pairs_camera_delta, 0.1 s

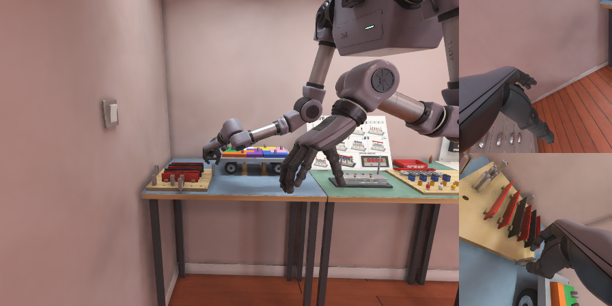R -79 40 1265, 4 78 62, -94 -19 30, 13, tips 15 27 124, 22 65 126, 5 44 74, -11 40 66, -27 38 59. L 170 60 548, 3 99 16, 99 -5 11, 96, tips 15 12 123, 26 -105 124, 5 -106 125, -16 -106 122, -40 -102 103. Base. Camera 415, 0 -97 -24

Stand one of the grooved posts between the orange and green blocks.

R: position x=-1 y=-16 z=+6 rotation rx=-2.7 ry=+5.0 rz=+1.8 grip=+1 thumb thumb_x=+0 thumb_y=+0 thumb_z=+0 index index_x=+0 index_y=+1 index_z=+0 middle middle_x=+0 middle_y=+0 middle_z=+0 ring ring_x=+0 ring_y=+0 ring_z=+0 little little_x=+0 little_y=+0 little_z=+0 | L: position x=+0 y=+0 z=+0 | base forward=+0 left=+0 turn_left=+0.0
